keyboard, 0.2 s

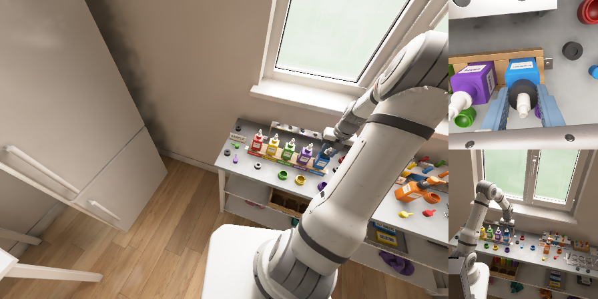R 452 620 469, 0 100 0, 93 0 -37, 33. Base. Camera 750, 0 79 62, 100 0 0

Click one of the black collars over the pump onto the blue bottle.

> f2 x33
